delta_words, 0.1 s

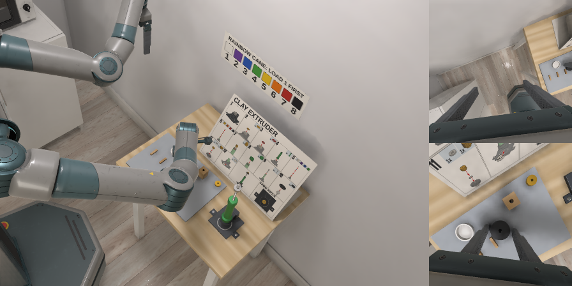R 58 1410 853, 0 100 0, 8 0 -100, 67. L -152 1123 1270, 0 100 0, 52 0 -85, 128. Base. Camera 1434, 11 81 58, 99 -13 0

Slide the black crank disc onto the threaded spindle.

R away 1 close 21 L right 0 tipaway 0 B500500500
